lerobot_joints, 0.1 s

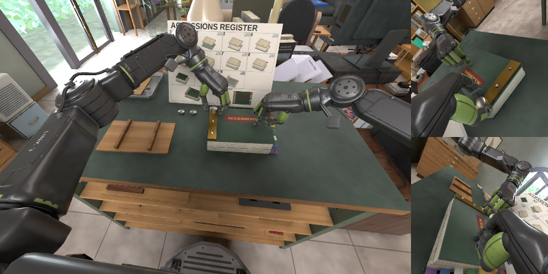R joints 81 53 -80 96 126 -49 -51, 495 -115 68, 7 35 -93, 20 91 36, 0, tips 21 44 80, 17 52 126, 6 44 75, -10 40 66, -20 34 61. L joints 87 16 -73 55 113 -88 -68, 545 36 79, 0 0 -100, 31 95 0, 24, tips 26 -31 124, 21 -73 127, 6 -66 124, -10 -43 56, -22 -42 51. Torso joints 331. Base. Head 7 49. Camera 99 9 437, 65 8 -75, 12 -99 0
{"right_j1.pos": 80.8, "right_j2.pos": 53.3, "right_j3.pos": -79.9, "right_j4.pos": 96.0, "right_j5.pos": 125.9, "right_j6.pos": -49.0, "right_j7.pos": -50.9, "right_grip.pos": 0, "right_thumb_x.pos": 21.1, "right_thumb_y.pos": 44.1, "right_thumb_z.pos": 80.2, "right_index_x.pos": 16.5, "right_index_y.pos": 51.7, "right_index_z.pos": 125.6, "right_middle_x.pos": 6.0, "right_middle_y.pos": 43.6, "right_middle_z.pos": 74.6, "right_ring_x.pos": -10.3, "right_ring_y.pos": 39.9, "right_ring_z.pos": 65.9, "right_little_x.pos": -20.5, "right_little_y.pos": 34.3, "right_little_z.pos": 60.8, "left_j1.pos": 87.2, "left_j2.pos": 16.3, "left_j3.pos": -73.2, "left_j4.pos": 55.1, "left_j5.pos": 112.9, "left_j6.pos": -88.1, "left_j7.pos": -67.5, "left_grip.pos": 25, "left_thumb_x.pos": 26.2, "left_thumb_y.pos": -31.0, "left_thumb_z.pos": 123.8, "left_index_x.pos": 21.0, "left_index_y.pos": -72.9, "left_index_z.pos": 126.6, "left_middle_x.pos": 6.2, "left_middle_y.pos": -66.4, "left_middle_z.pos": 123.8, "left_ring_x.pos": -10.2, "left_ring_y.pos": -43.1, "left_ring_z.pos": 56.0, "left_little_x.pos": -22.0, "left_little_y.pos": -41.9, "left_little_z.pos": 50.8, "t1.pos": 331.3, "forward.pos": 0.0, "left.pos": 0.0, "turn_left.pos": 0.0, "pan.pos": 6.9, "tilt.pos": 48.8}

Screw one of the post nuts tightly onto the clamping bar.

{"right_j1.pos": 80.2, "right_j2.pos": 53.2, "right_j3.pos": -80.7, "right_j4.pos": 95.7, "right_j5.pos": 125.2, "right_j6.pos": -48.9, "right_j7.pos": -51.0, "right_grip.pos": 0, "right_thumb_x.pos": 21.0, "right_thumb_y.pos": 43.9, "right_thumb_z.pos": 79.9, "right_index_x.pos": 17.0, "right_index_y.pos": 47.8, "right_index_z.pos": 124.8, "right_middle_x.pos": 5.8, "right_middle_y.pos": 43.1, "right_middle_z.pos": 74.0, "right_ring_x.pos": -10.1, "right_ring_y.pos": 40.1, "right_ring_z.pos": 66.3, "right_little_x.pos": -20.2, "right_little_y.pos": 34.2, "right_little_z.pos": 60.8, "left_j1.pos": 86.9, "left_j2.pos": 24.9, "left_j3.pos": -75.6, "left_j4.pos": 71.6, "left_j5.pos": 107.3, "left_j6.pos": -72.9, "left_j7.pos": -41.3, "left_grip.pos": 24, "left_thumb_x.pos": 26.2, "left_thumb_y.pos": -30.6, "left_thumb_z.pos": 123.8, "left_index_x.pos": 21.1, "left_index_y.pos": -71.5, "left_index_z.pos": 126.6, "left_middle_x.pos": 6.2, "left_middle_y.pos": -65.4, "left_middle_z.pos": 123.4, "left_ring_x.pos": -10.7, "left_ring_y.pos": -42.7, "left_ring_z.pos": 55.6, "left_little_x.pos": -21.3, "left_little_y.pos": -41.1, "left_little_z.pos": 51.5, "t1.pos": 331.8, "forward.pos": 0.0, "left.pos": 0.1, "turn_left.pos": 0.0, "pan.pos": 6.9, "tilt.pos": 48.8}
